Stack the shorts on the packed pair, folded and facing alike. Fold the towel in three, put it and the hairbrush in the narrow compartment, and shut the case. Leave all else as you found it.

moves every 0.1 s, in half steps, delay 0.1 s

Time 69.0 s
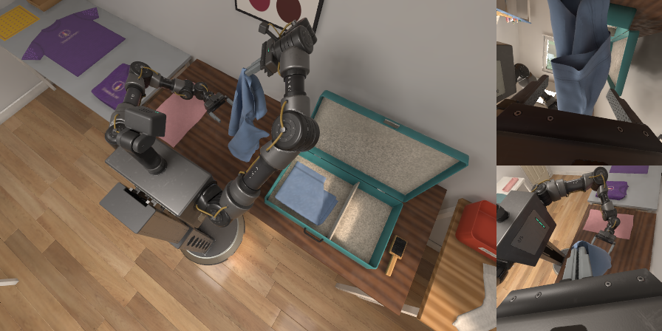C567 R492653401426567507509500600002e525632325 L464747424571504430570500571110e358709457

hold
hold
hold
hold
hold
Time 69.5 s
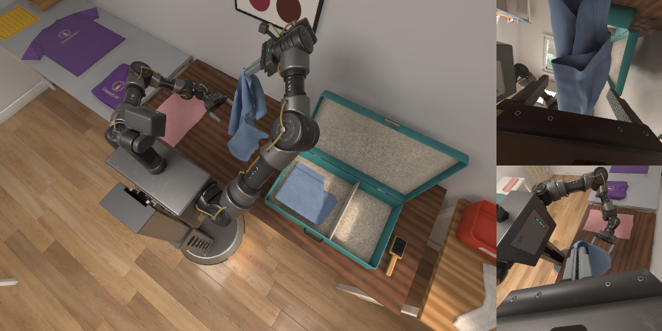C567 R492653401426567507509500600002e525632325 L464747424571504430570500571110e358709457

hold
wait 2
L506498494
L514498484
L524498474
L531500467
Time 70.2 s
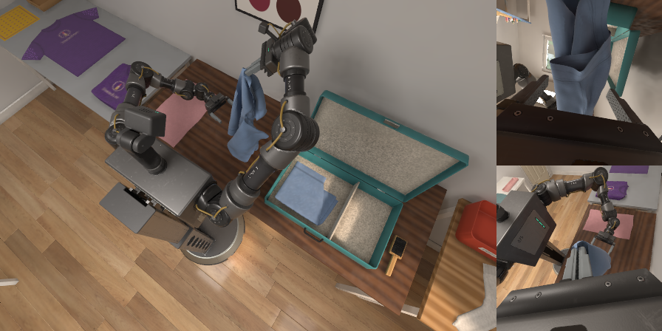C567 R492653401426567507509500600002e525632325 L467747422571504430570500571110e360709457

L535498465
L537498464498500501500
L534498463
L533498466
L527498472
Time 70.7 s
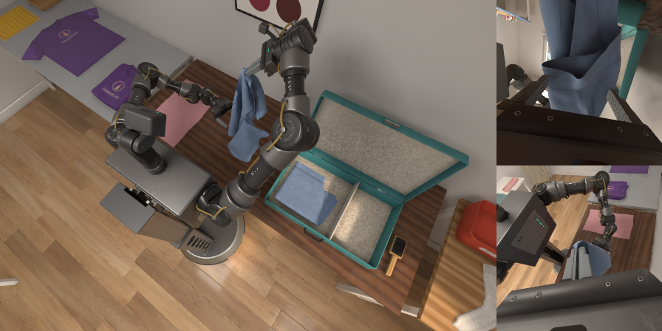C567 R492654401426567507509500600002e525632325 L476747413571503430571501571110e368711457

L520500479
L510500489
hold
hold
hold
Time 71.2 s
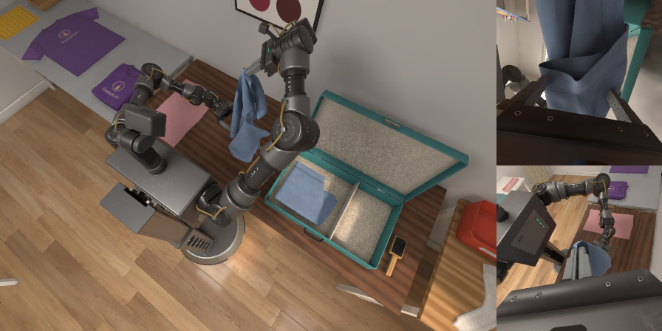C567 R492653401426567507509500600002e525632325 L479746410571503430570501571110e371711457

hold
L499500498499500498490
L501500497499500498490
L501500497500500500490
L502498496500500500490
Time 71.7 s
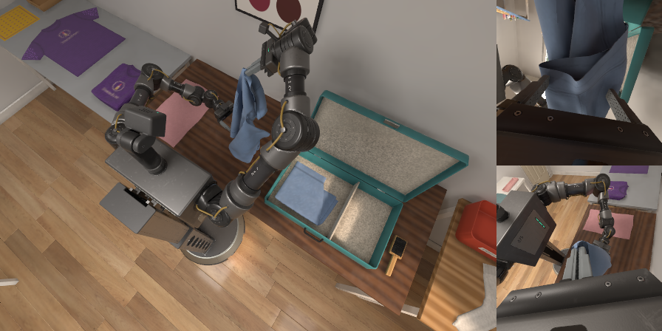C567 R492654401426567507509500600002e525632325 L479747410571503430570501571100e371712456

L502500496500500500490
L502500496500500500490
L502500499500500500490
L501500497500500500490
L501500497500500500490
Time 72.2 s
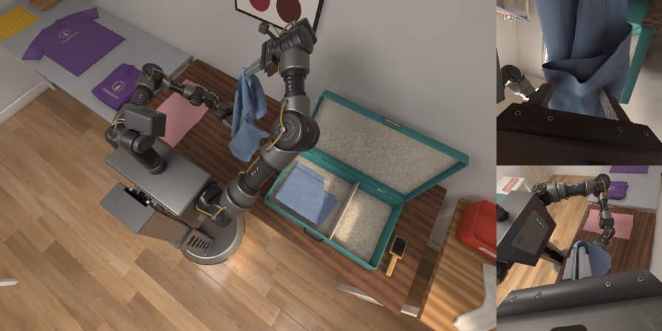C567 R492654401426567507509500600002e525632325 L479747409571503430570501571078e372712456

L501498497500500500490
L501498497500500500490
L502500496502500499490
L502500496502500499490
L501500497500500500490
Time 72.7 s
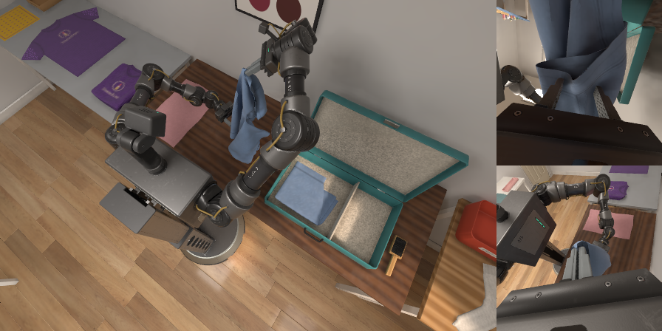C567 R492653401426567507509500600002e525632325 L480747409571503430570500571050e372712456

L499498498500500500490
L500500500500500500490
L500500500500500500490
L500500500500500500490
L499498498500500500490
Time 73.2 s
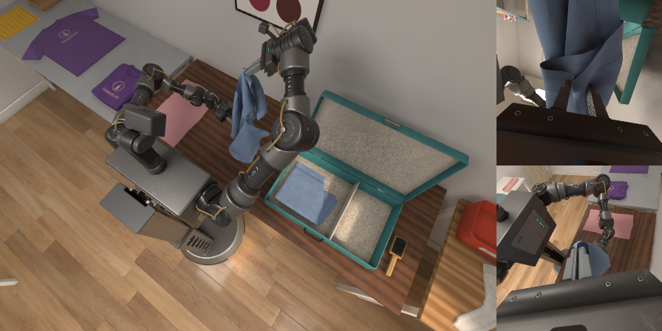C567 R492653401426567507509500600002e525632325 L480747409571503430570500571028e372712456

L499498498500500500490
L500500500500500500490
L500500500500500500491
L500500500500500500495
hold
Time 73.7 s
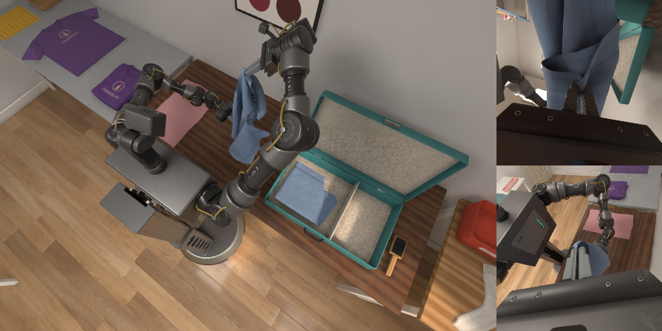C567 R492654401426567507509500600002e525632325 L480746409571503430570500571004e372712456

hold
hold
hold
hold
hold
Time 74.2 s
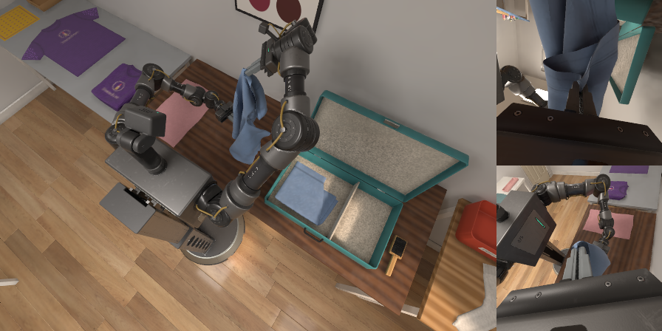C567 R492654401426567507509500600002e525632325 L480747409571503430570500571004e372712456

hold
hold
hold
hold
hold
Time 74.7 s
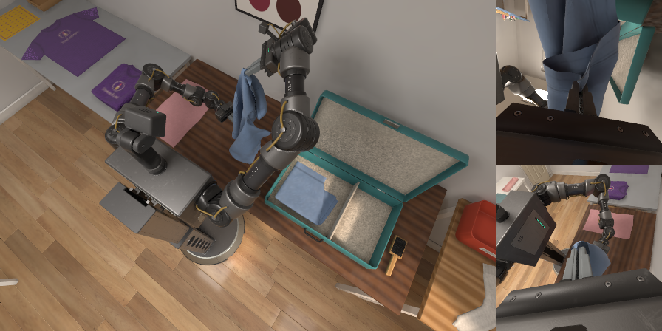C567 R492654401426567507509500600002e525632325 L480747409571503430570500571004e372712456

hold
hold
hold
hold
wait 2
R507502496500502500500 L498486501502500503500
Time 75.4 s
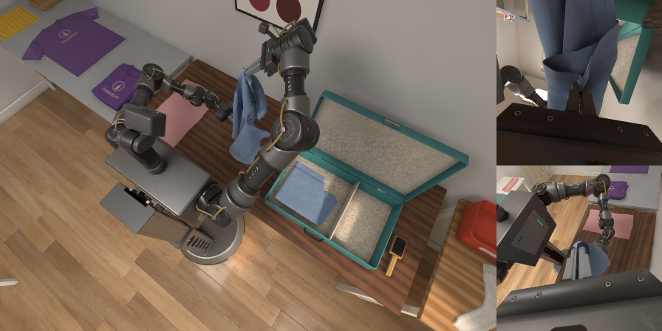C567 R492654401426567507509500600002e525632325 L480747409571503430570500571004e372712456

R514506492500504500500 L498472504506500506500e496458505
R523512484500506500500 L495454508510500508500e491438505
R530516480500510500500 L494444509512500512500e486426504
R533520478500512500500 L490434511513500513500e482418501
R533522478500512500500 L488428514516500514500e477412497
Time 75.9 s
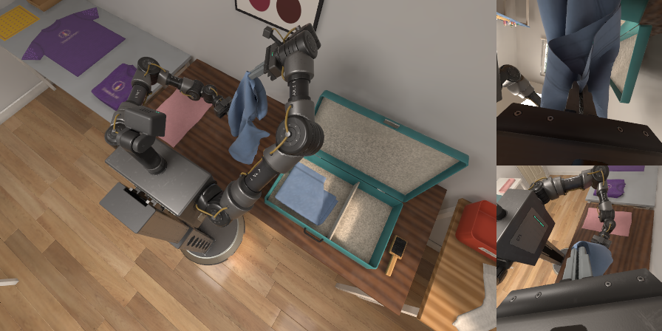C567 R497656398426567511514500599002e530634319 L479737410571512430570501571004e369697457

R533526478500512500500 L484428517516500514500e477410493
R532526480500512500500 L483426518516500514500
R532528480500512500500 L479430515514500515500
R531530481500512500500 L477430516513500513500
R528532481500512500500 L477432516512502512500
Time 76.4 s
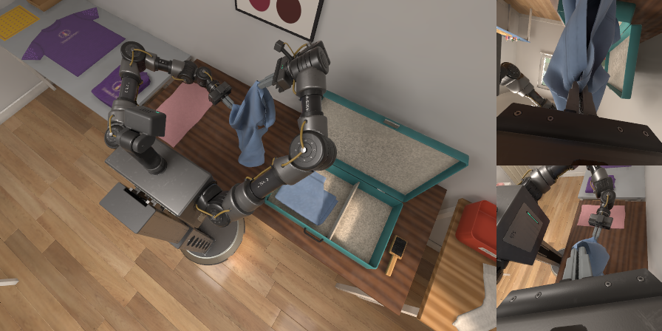C567 R505664393428567518525500597002e539639310 L475719415568530433570500572004e363676454

R525534480500512500500 L475430517512502512500
R527536479498514501500 L472430519512500512500
R525536480500514500500 L470432520511500510500
R525540480500514500500 L469432521511500510500e472442473
R523542479500512500500 L467432522511500510500
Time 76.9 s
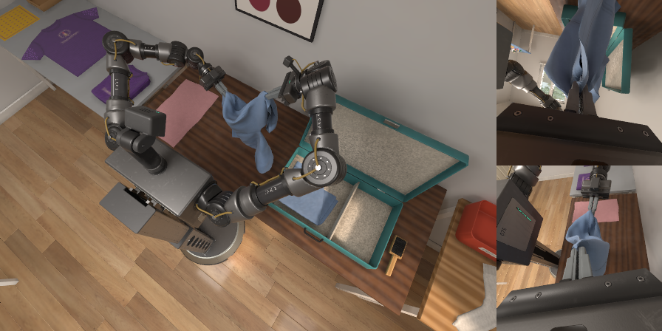C567 R512673388430567527536500593002e547647301 L468702420564543436570500571004e355661449

R521542480500512500500 L465434523511500510500
R521544480500512500500 L463436525509500511500
R519544481500512500500e519528463 L463440525509500511500
R516542483500512500500 L467444522510500508500
R512534488500510500500 L474456518507502508500
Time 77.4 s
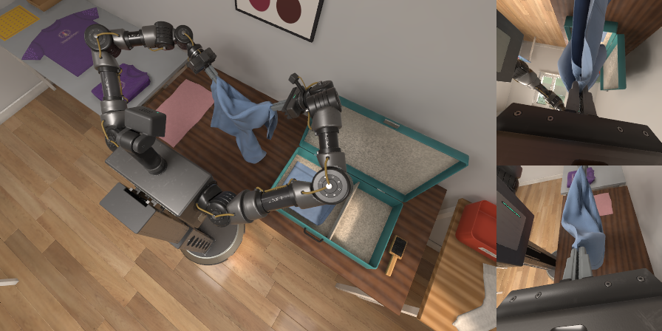C567 R517684384434567534545500589002e553655292 L459686426560554441570500571003e349650442

R508526490500508500500 L479468515506502506500
R504514495 L489482509
hold
L498498501
R500498500
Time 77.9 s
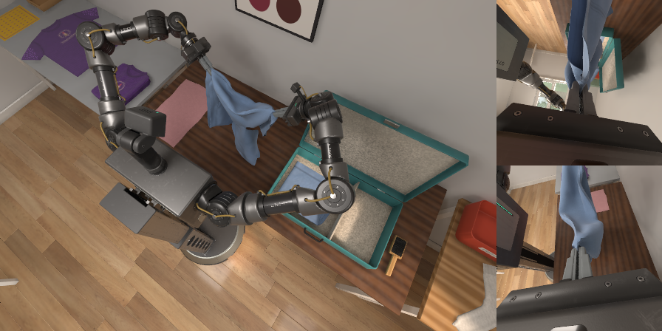C567 R519689382435567537549500587002e554658289 L456681428558558442570500571003e348647440

hold
hold
hold
R496514500500500500529
R492526502500500500540
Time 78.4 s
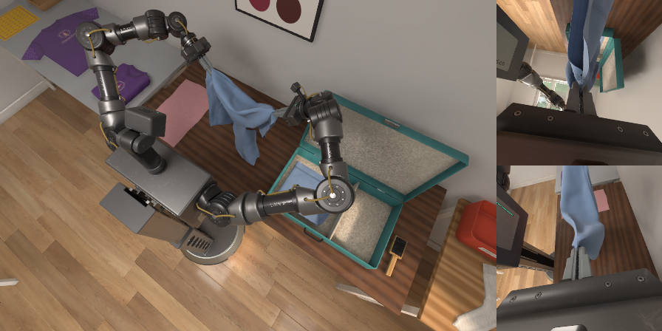C567 R519689382435567537549500587002e554657289 L455681428558558442571500571003e348647440

R495532503500500500540
R500528500500500500540
R506526494500500500540
R514522489500500500540
R523518484500500500540
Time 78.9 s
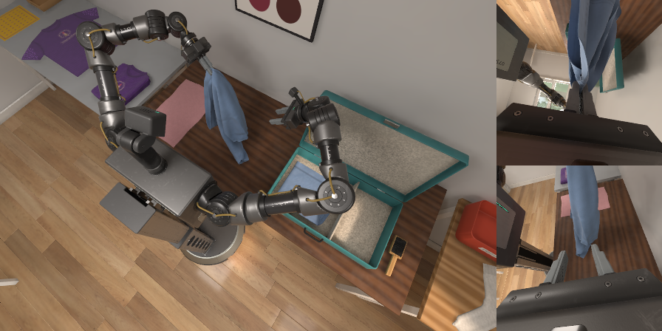C567 R519696382435567537549500587060e556662289 L455681428558558442571500571004e348647440

R525516480500500500540
R519510486500500500529
hold
hold
hold
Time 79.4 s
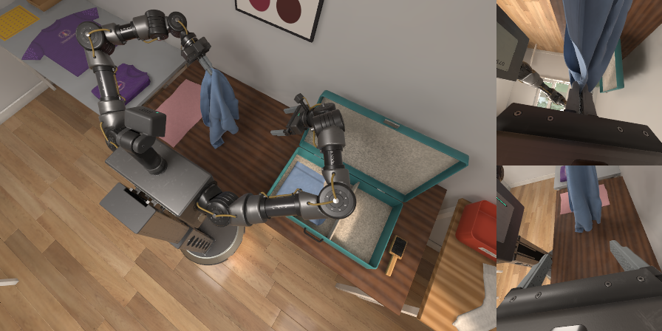C567 R523699379435567537549500587110e557663286 L455681428558558442571500571004e348647440

hold
hold
R501504497 L502496499496494505500
R501508495501502502500 L502494499492490510500
R503514493 L503492498488486514500
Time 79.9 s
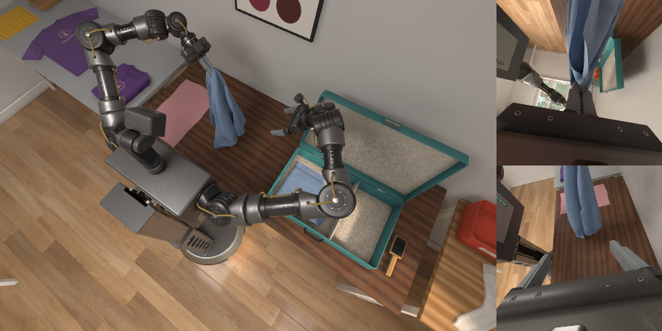C567 R523699379435567536549500587110e557664286 L456680428558558443569503573004e349647440

R505518492502502503500 L504490500484482517500
R505520492502502503500 L506488499484478519500
R505522492502502503500 L504486500482476520500
R504522491502502503500 L506486499481474523500
R504522491502502503500 L506488499480474524500
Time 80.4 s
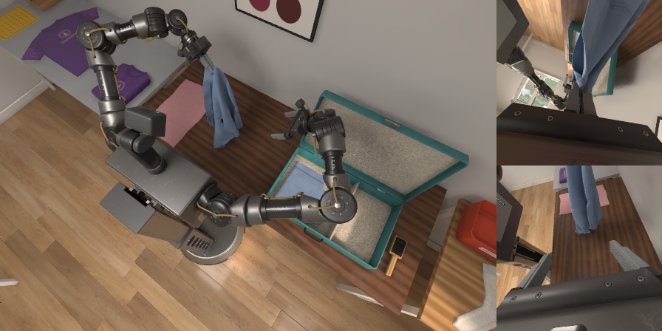C567 R524704378434565538551500586110e559667283 L457678428558559445555521581004e350647440

R505522492502502503500 L506488499481476523500
R505522492502502503500e504514484 L506488499480476521500
R506522494502504503500e503514482 L506488499480476521500
R503522493504504502500 L506488499480476524500
R503522493504502502500 L504488500480476524500
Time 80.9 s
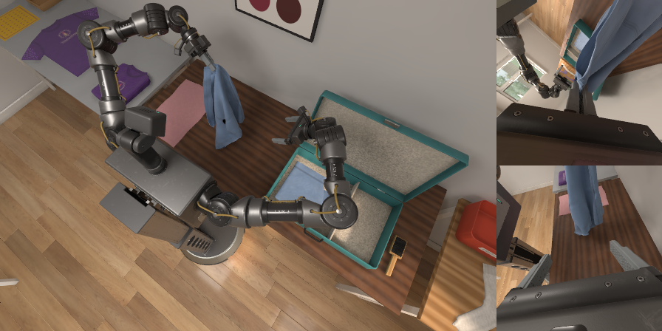C567 R525710376433562542553500585110e560673279 L459675428558562447528546584003e353645439

R505522492502502503500 L506488499481474523500
R506522494502502503500 L505490497481474523500
R504524495502502503500 L505488497480476521500
R502522496502502503500 L505488497480476521500
R501522497502502503500 L506488499481476523500
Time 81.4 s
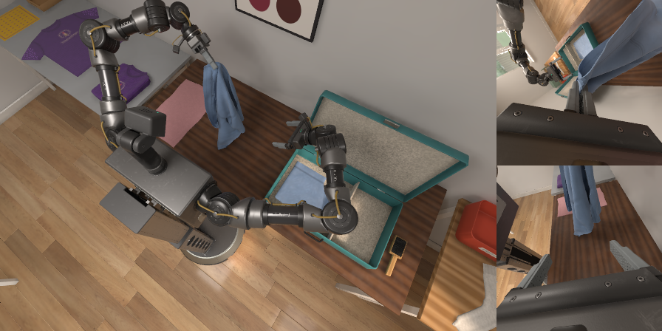C567 R526715374432559544554500584110e561677276 L460673428556564448501562579004e355644438

R501522497502502503500 L505490497481476523500
R502522496502502503500 L505490497480476524500
R502522496503502505500 L504490495480476524500
R502522499503502505500 L505488497481476523500
R502522499502504503500 L505490497481474523500
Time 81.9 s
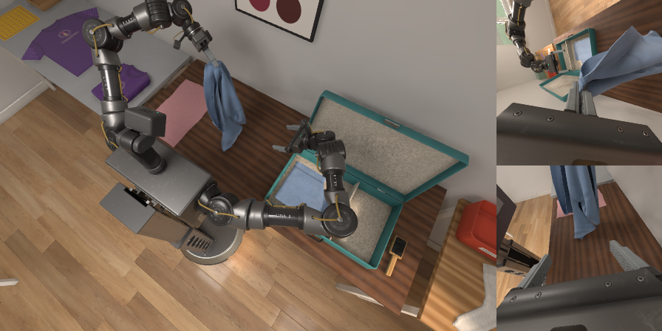C567 R527721374431556546556500583110e562681274 L461671427554567449472572564004e359643438

R500520500502504503500 L504490495480474521500
R499520498502502503500 L504490495480474521500
R497522499 L504488495481474519500
R500522500504500502500 L507488496481472519500e504494495
R500522500502502503500 L505490497481472519500
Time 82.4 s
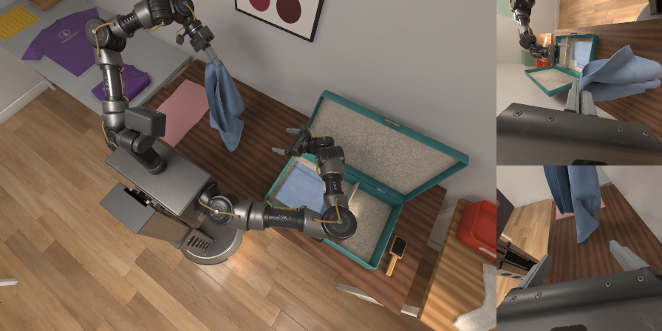C567 R527727374430553549557500582110e562686273 L463668426553568449444573539004e363641437

R500522500502502503500 L505490497481472519500
R498522501502502503500 L506488494483470518500
R500520500504500502500 L507490496483470518500
R500520500504500502500 L507490496481472519500
R500520500502500503500 L505490497481472519500
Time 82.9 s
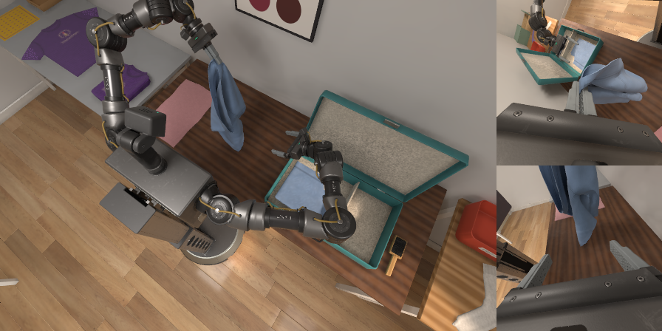C567 R527733374429549550558500582110e563689272 L465666425554569452426566511004e365641436

R499522503502502503500 L506490494481472519500
R499520503502502503500e502504499 L506490494483470518500
R498520501502502503500 L507490496483470518500
R498520501502500503500 L505490497482472516500
R499522503502500503500 L504490495480472517500
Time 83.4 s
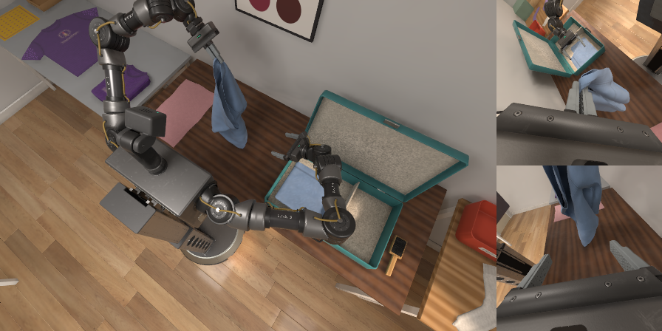C567 R527737375428546552559500581110e563691273 L466664424555570455417554484003e367640436

R500522504502500503500 L507492496481470519500
R500522504502502503500 L507492496481470519500
R499520503502502503500 L506492494481472519500
R498520501504502502500 L506490494481472519500
R498520504504500502500 L506490494481472519500
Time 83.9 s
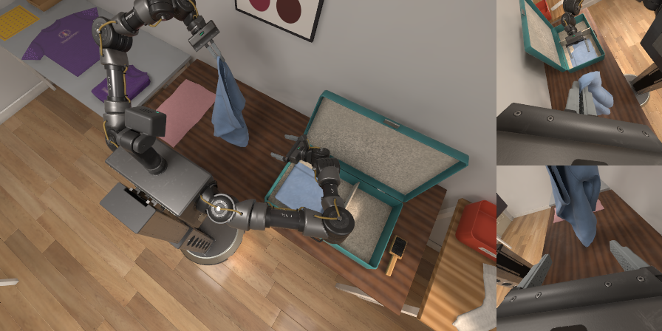C567 R527743376427543553559500581110e563694274 L468662423555572457419533452003e371639434

R498522504502500503500 L507492496483470518500
R499520505502500503500 L507492496483470518500
R499520505502502503500 L505492497481472519500
R497518507502502503500 L504492495482474516500
R496518505502502503500 L504492495483476515500
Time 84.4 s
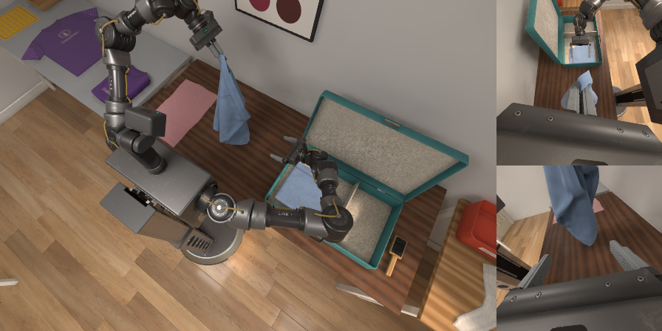C567 R526749377426540555560500580110e564697276 L470660422554574459430511429003e375638432

R498514504 L504494495487480513500
R499510503503500501500 L502496496489484509500
R498506501 L501496497
hold
L498498501500500500500
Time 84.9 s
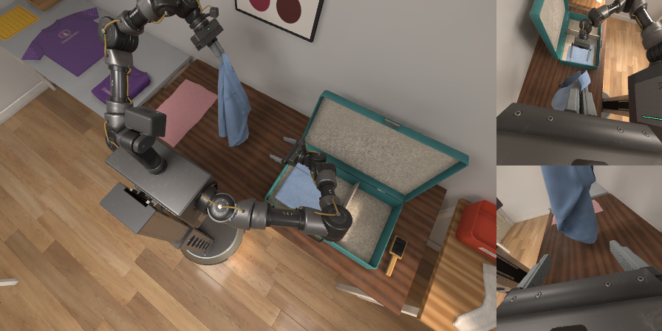C567 R526752378426538556560500580110e564699277 L471659421554574460440499420003e377637432

R500498500
hold
hold
hold
hold
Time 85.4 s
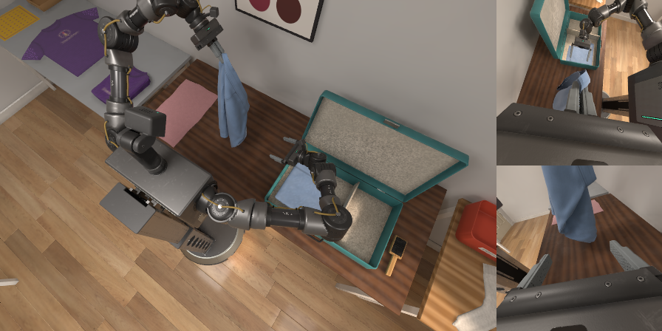C567 R526752378426538556560500580110e564699277 L471659422553574460440499420003e377637432

hold
hold
hold
hold
hold
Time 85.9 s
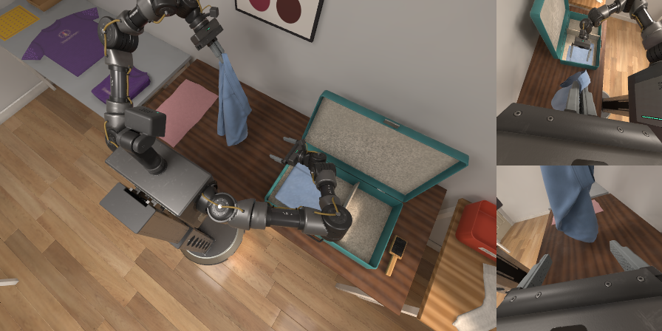C567 R526751378426538556560500580110e564699277 L471659422553574460440499420003e377637432

hold
hold
hold
hold
hold
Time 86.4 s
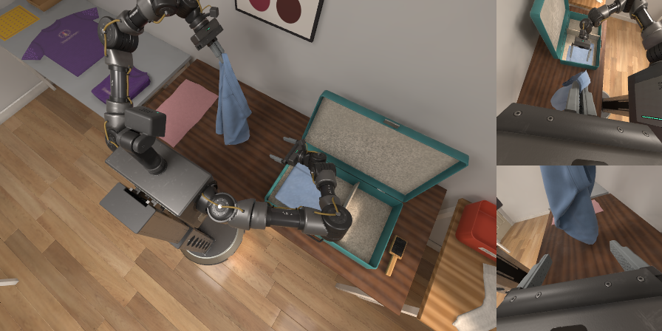C567 R526751378426538556560500580110e564699277 L471659422553574460440499420003e377637432

hold
hold
hold
hold
hold
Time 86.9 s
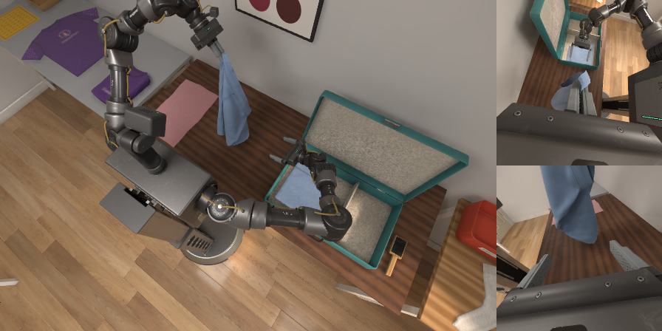C567 R526751378426538556560500580110e564699277 L471659422553574460440499420003e377637432

hold
hold
hold
hold
hold
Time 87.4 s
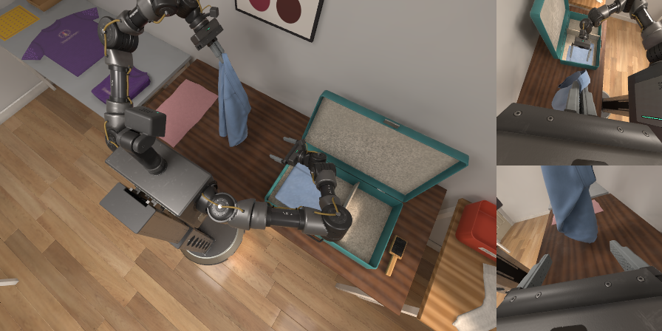C567 R526751378426538556560500580110e564699277 L471659422553574460440499420003e377637432

hold
hold
hold
hold
hold
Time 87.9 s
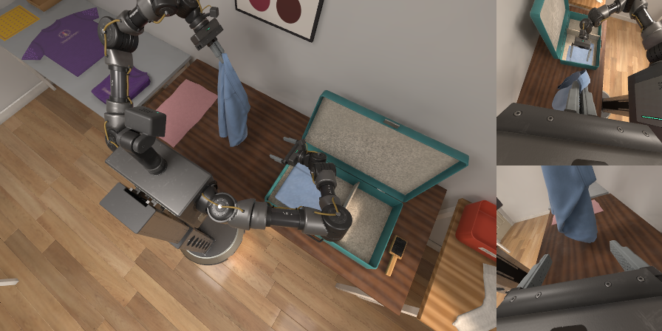C567 R526751378426538556560500580110e564699277 L471659422553574460440499420003e377637432

hold
hold
hold
hold
hold
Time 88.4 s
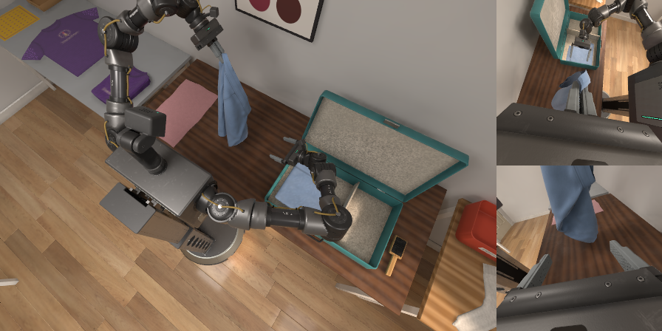C567 R526751378426538556560500580110e564699277 L471659422553574460440499420003e377637432

hold
hold
hold
hold
hold
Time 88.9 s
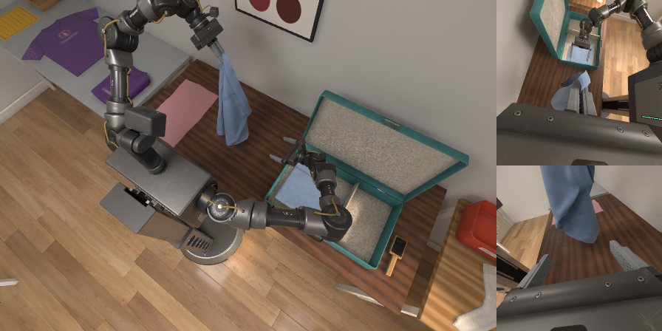C567 R526751378426538556560500580110e564699277 L471659422553574460440499420003e377637432

hold
hold
hold
hold
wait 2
R497498502499498503500 L499498498500504500500
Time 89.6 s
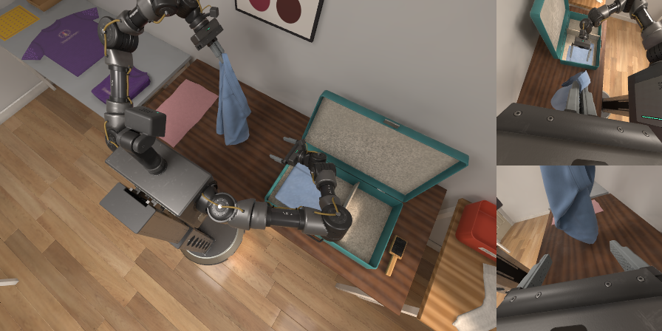C567 R526751378426538556560500580110e564699277 L471659422553574460440499420003e377637432

R491498505501494506493 L500498496500510500500
R487496510502492508500 L500498496500516500500
R487494513503490510488 L501498495500522500500
R483492515505486511500 L500498493500526500500
R482492516506486513495 L499500491500528500500
